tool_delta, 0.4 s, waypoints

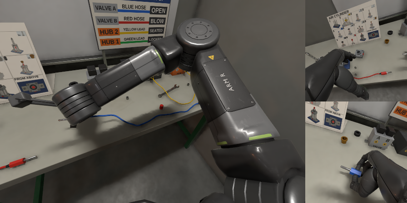R -242 380 260, -33 94 -8, -25 0 97, 4, tips 18 33 107, 19 58 107, 6 45 62, -10 43 56, -22 42 51. L -431 192 27, 23 95 21, 67 0 -74, 96, tips 15 12 123, 21 -106 124, 4 -106 125, -13 -107 122, -28 -104 102. Base. Head -33 36. Camera 432, 7 70 71, 99 -10 0

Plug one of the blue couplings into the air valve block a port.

R473590478482502551496t501514492i503485492m500500500r500500500l500500500 L500500500500500500500t500500500 B500500500 E501500
